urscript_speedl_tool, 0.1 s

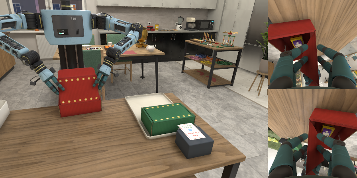R -404 414 917, 59 81 -4, -34 29 90, 22, tips 19 -19 131, 19 19 131, -19 20 131, -19 -20 131. L -212 413 988, -43 80 -41, 33 -29 -90, 22, tips 19 20 131, 19 -19 131, -19 -20 131, -19 20 131. Base. Camera 1371, 1 40 92, 100 -2 0

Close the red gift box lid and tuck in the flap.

speedl(in_tool([0.000, 0.000, 0.000, 0.00, 0.00, 0.00]), a=5) # right
rq_move(206) # right
set_thumb([0.000, 0.000, 0.000]) # right
set_index([0.000, 0.000, 0.000]) # right
set_middle([0.000, 0.000, 0.000]) # right
set_ring([0.000, 0.000, 0.000]) # right
speedl(in_tool([0.000, 0.000, 0.000, 0.00, 0.00, 0.00]), a=5) # left
rq_move(204) # left
set_thumb([0.000, 0.000, 0.000]) # left
set_index([0.000, 0.000, 0.000]) # left
set_middle([0.000, 0.000, 0.000]) # left
set_ring([0.000, 0.000, 0.000]) # left
set_base([0.000, 0.000, 0.00])
